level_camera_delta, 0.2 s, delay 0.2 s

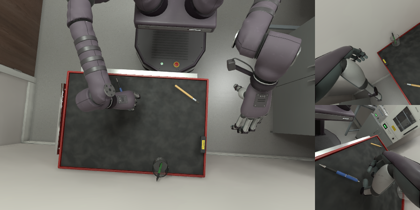R -144 957 102, -4 99 -12, 97 6 25, 10, tips 16 23 122, 16 60 122, 7 35 80, -9 32 70, -22 31 62. L 253 697 59, 0 100 0, 6 0 100, 114, tips 15 24 137, 21 -109 141, 4 -109 140, -13 -110 136, -28 -111 118. Camera 1011, -1 100 9, 100 1 0

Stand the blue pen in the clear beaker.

R478526530527487501500t500500500i500500500m500500500r500500500l500500500 L500500500
